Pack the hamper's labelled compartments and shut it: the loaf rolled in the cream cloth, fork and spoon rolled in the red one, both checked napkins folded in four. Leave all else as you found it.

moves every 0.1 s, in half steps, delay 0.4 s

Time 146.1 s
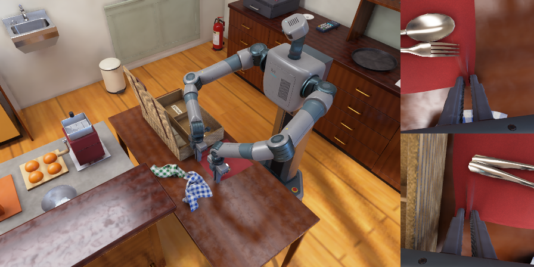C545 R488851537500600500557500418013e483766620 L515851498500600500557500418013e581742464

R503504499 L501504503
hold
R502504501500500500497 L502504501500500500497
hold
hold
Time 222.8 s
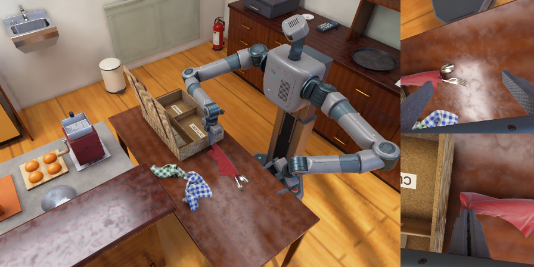C545 R508829551500600500557500418002e480765631 L581806466479591537545542421127e680732443

R501452503
R501464503
R501480503
hold
R501496503
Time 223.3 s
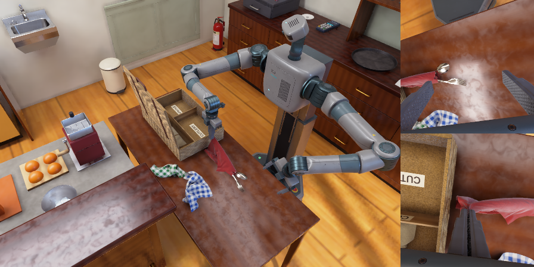C545 R508817552500600500557500418002e479759631 L581806466479591537545542421127e679732443

hold
hold
R501498506
R498496511
R491496516
R486492524
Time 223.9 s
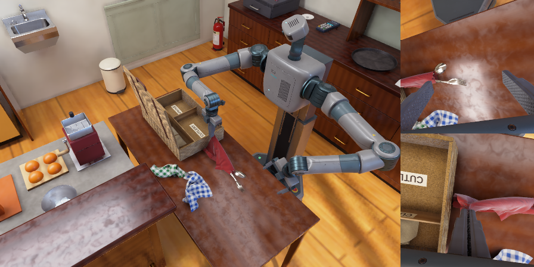C545 R508814552500600500557500418002e478756631 L581806466479591537545542421127e679732443

R481490531
R479486534
R479484534
R479482534
R480480532
R480476532
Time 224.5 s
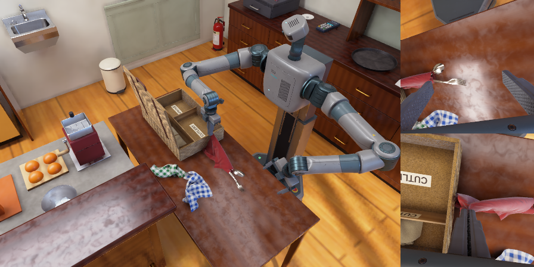C545 R506813555500600500557500418002e478755634 L581806466479591537545542421127e679732443

R482474529
R483470527
R487466525
R491462520
R492462519
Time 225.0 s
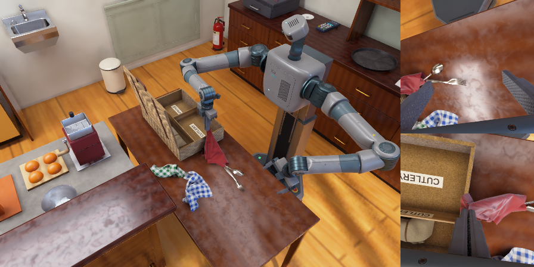C545 R502809561500600500557500418002e477753642 L581806466479591537545542421127e680732443

R493462517e496470512
R496460517e496470512
R497458515
R498458513e498466506
R499458512e498452506
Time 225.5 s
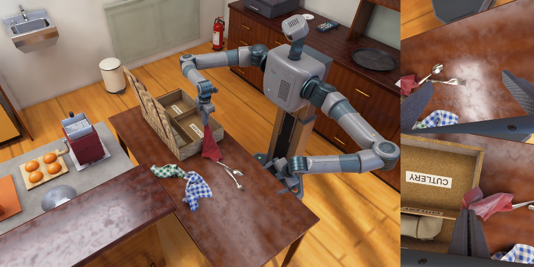C545 R499802566500600500557500418002e476749647 L581806466479591537545542421127e680732443

R500460510e498454506
R501466506
R502474504
R502484504
hold
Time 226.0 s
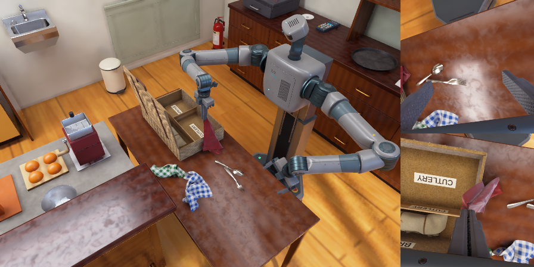C545 R498794569500600500557500418002e476741649 L581806466479591537545542421127e679731443

hold
R501498503
R501498503
hold
hold
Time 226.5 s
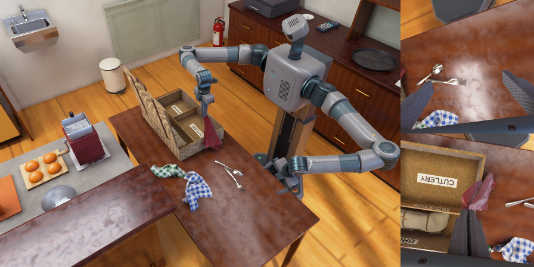C545 R498789569500600500557500418002e475737650 L581806466479591537545542421127e679731443

R501496503
R501484503 L495496507503498502500
R503468502 L488494511508496506492
R506448499e501450496 L480492518513496509500
R509432497e503430492 L472492522516496511500
R512422494 L470492526520494514500
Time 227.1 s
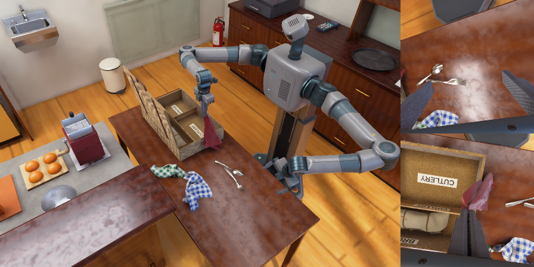C545 R498789569500600500557500418002e475737650 L581806466479591537545542421127e679731443

R514420490 L466490528521492515500
R516422487e508434478 L465490529523492516493
R519424484e511424476 L465490529526492515500
R522424479 L463492533527494517493
R525428474 L463492535530494516500
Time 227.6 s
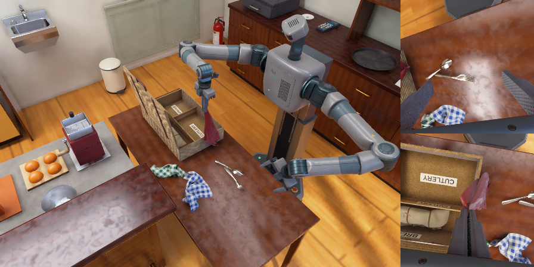C545 R499778568500600500557500418002e476727648 L577805469473585545544552427120e679733442

R530434467e517436458 L464492534531494514493
R533440462e521432456 L467492533531494512500
R538446456e521440449 L470494533532496510497
R540450452 L473496532530496509495
R541458451 L474496531529498508500e480548498
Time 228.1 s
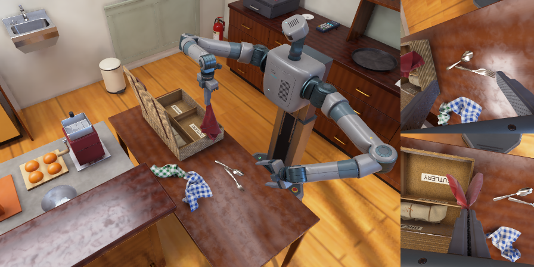C545 R503762564500600500557500418002e478713643 L569804475462572558540570441106e678736442

R541464448 L478498528527498507500e484564501
R542468446 L479500527527498507500e489574505
R544470443 L480500525524498507500e490576508
R547474443 L482500526524498507500e490578510
R547478443 L483500525523496506497e494576513
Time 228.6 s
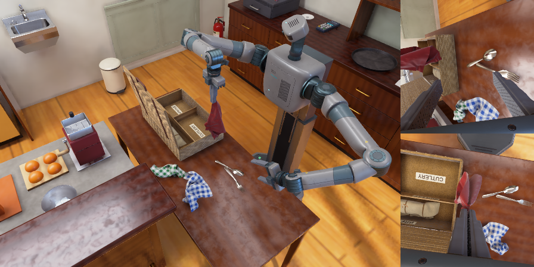C545 R511751554500600500557500418002e482701632 L563803481455554572537584460094e674742441

R540484450 L486500520520496506500e494564513
R531490463 L491500516515498506500e495550511
R519494479 L495498511
hold
hold
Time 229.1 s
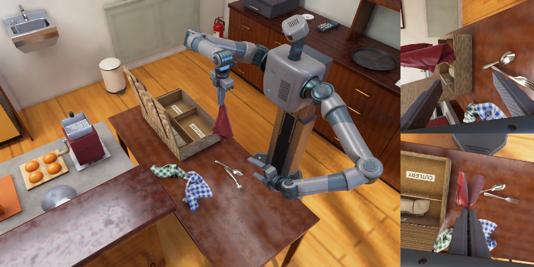C545 R520745541500600501557500418002e487695617 L558804486452537579533592477092e673757443

hold
hold
hold
hold
hold
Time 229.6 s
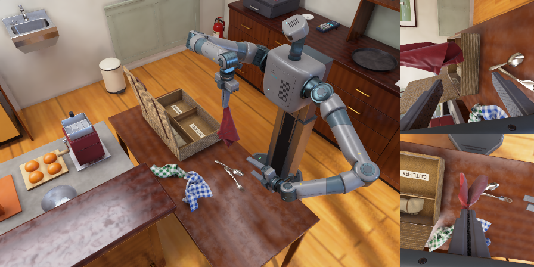C545 R524744536500600500557500418002e490693612 L557804488451530581531594484091e673763444

L501498503
hold
hold
hold
hold
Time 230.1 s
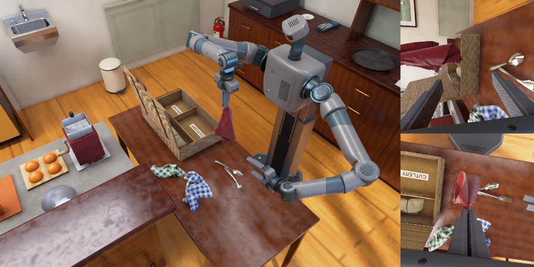C545 R524744535500600500557500418002e490694611 L557804488450530581531594484091e673763444

hold
hold
hold
hold
hold
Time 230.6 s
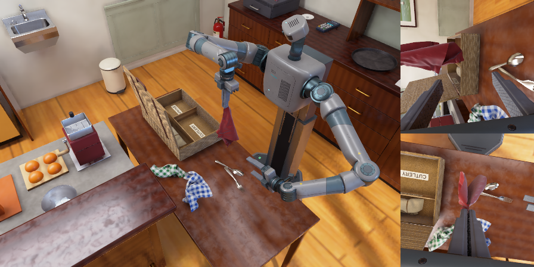C545 R524744535500600500557500418002e490694611 L557804488450530581531594484091e673763444

hold
hold
hold
hold
hold
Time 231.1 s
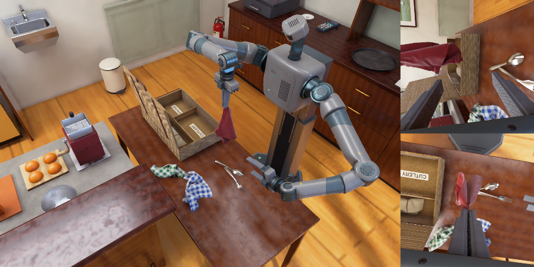C545 R524744536500600500557500418002e490694611 L557804488451531581531594484091e673763444

hold
hold
hold
hold
hold
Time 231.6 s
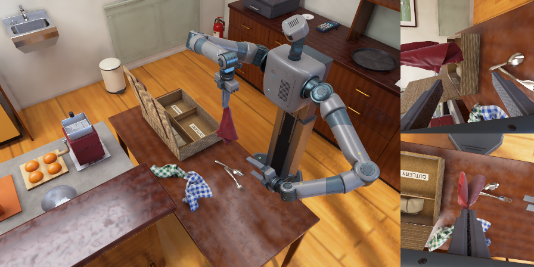C545 R524744536500600500557500418002e490694611 L557804488450531581531594484091e673763444

hold
hold
hold
hold
hold
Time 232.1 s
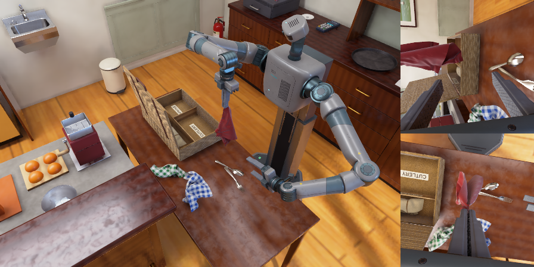C545 R524744536500600500557500418002e490694611 L557804488451531581531594484091e673763444

hold
hold
hold
hold
hold
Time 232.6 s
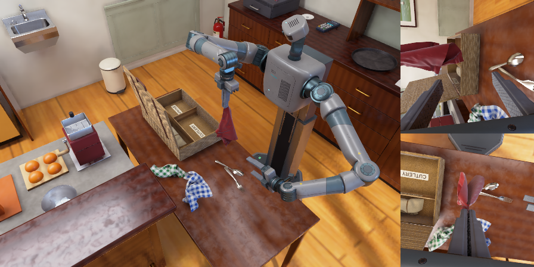C545 R524744536500600500557500418002e490694611 L557804488451531581531594484091e673763444

hold
R501498503500492500500 L501496506502498497500
R501498503500484500500 L500492507506496492497
R501498503500472500500 L502488508509496487500
R499498504500464500500 L500486510511494484500
R499498504500460500500 L500486510512494482500
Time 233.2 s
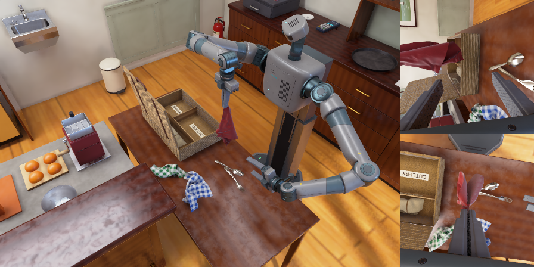C545 R524744536500600500557500418002e490694611 L557804488450530581531594484091e673763444

R501498503500458500500e499504497 L499486512514492480495
R502498504500456500500 L499484512514492480500
R502498504500456500500e500500500 L501484513514492480500
R502498504500456500500e502492504 L501484513512492482500
R499500504500458500500e505484506 L498486513512492482496
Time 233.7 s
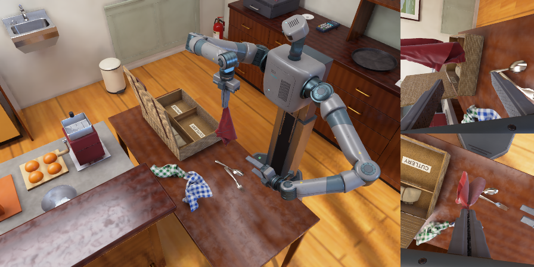C545 R524744535500600500574500433002e489695611 L557802489450530582541591492082e673762444

R499498504499458502500 L498486513512492482500
R501498503498458499500 L500486514514494480500
R502498504498456499500 L500484514515494481500
R501500503500456500500 L498486513515492481496
R501498503500456500500e497510493 L498486513512492482500
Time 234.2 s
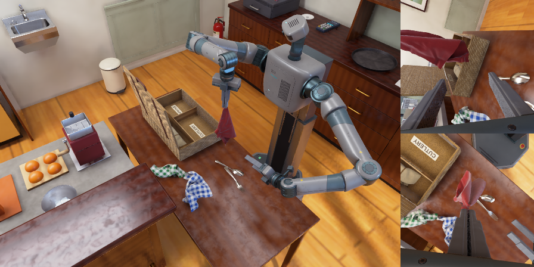C545 R524744535500600500591500460002e490694611 L556799491450529581554584504079e673761444

R501498503500458500500e502498497 L498486513512492482500
R502498504500458500500 L500486514512492482500
R501498506500458500500 L500488514514492480496
R501498506500456500500e502494501 L498486513514492480500
R501498503500456500500e505484503 L497486515514494480500
